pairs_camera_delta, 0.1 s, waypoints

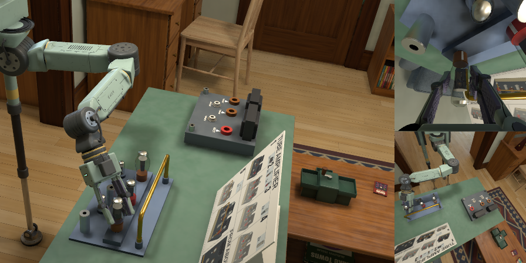R -201 207 1232, 37 93 4, 72 -31 62, 41. Base. Camera 960, 11 -83 -55

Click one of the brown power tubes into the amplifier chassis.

position x=+2 y=-12 z=-8 rotation rx=+0.2 ry=-0.1 rz=-0.3 grip=-9 | base forward=+0 left=+0 turn_left=+0.0
